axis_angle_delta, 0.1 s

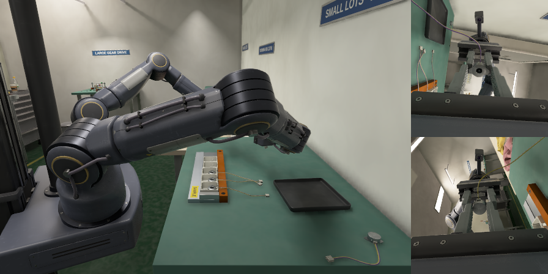R 570 -23 1054, -1 100 -1, -8 -1 -100, 24. L 569 3 1055, 0 -100 1, 8 1 100, 40. Base. Camera 106 -736 1259, 37 88 -29, 92 -39 -2

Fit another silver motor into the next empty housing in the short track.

right position: 0.0 0.0 0.0; gripper: 2.0
left position: 0.0 0.0 -0.1; rotation: 0.13 0.99 -0.05 0.1; gripper: 3.7
base: 0.0 0.0 0.0
